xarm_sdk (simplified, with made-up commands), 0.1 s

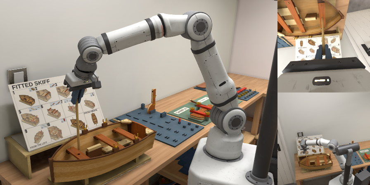R 597 276 352, 40 -18 -90, 41 91 -1, 8. Camera 46 1097 698, 33 -89 -30, -93 -36 4
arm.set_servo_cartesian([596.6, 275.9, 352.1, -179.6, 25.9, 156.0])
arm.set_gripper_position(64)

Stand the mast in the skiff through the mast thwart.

arm.set_servo_cartesian([596.9, 276.4, 340.1, -180.0, 25.9, 156.0])
arm.set_gripper_position(1)
